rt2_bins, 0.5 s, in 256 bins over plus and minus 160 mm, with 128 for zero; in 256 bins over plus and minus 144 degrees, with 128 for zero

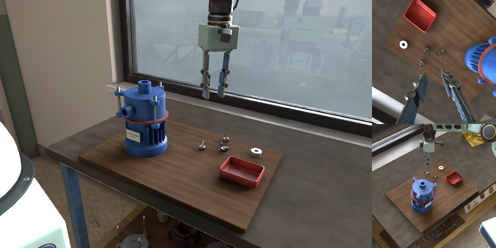R 638 197 188, 1 1 -100, -92 39 -1, 38. Base. Camera 58 -273 423, 64 64 -42, 72 -69 4

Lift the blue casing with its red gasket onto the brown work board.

0 45 181 176 128 128 113 152 128 128 128
